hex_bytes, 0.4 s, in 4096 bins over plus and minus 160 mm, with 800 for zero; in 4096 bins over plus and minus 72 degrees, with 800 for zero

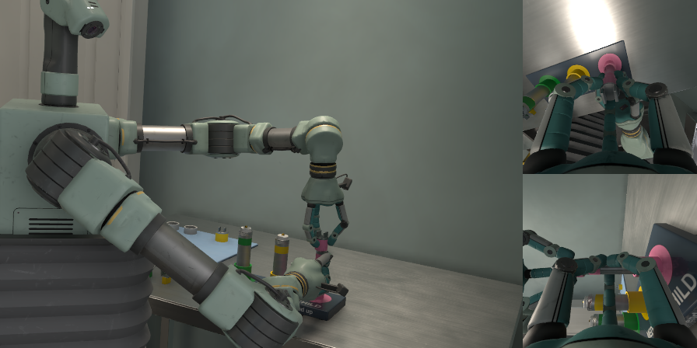R 174 420 1350, 46 0 89, -45 87 23, 12, tips 0 -12 143, 7 -1 140, -21 11 146. L 168 354 1358, 9 99 8, 96 -7 -27, 23, tips 0 19 146, 17 -10 146, -17 -10 147. Base. Camera 520, 1 16 99, 100 -8 0

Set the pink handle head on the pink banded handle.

800800800800800800F008007FE7F4800800800800800800800800800800800800C4C80D8AF8318AA79583E73B79A849800800800
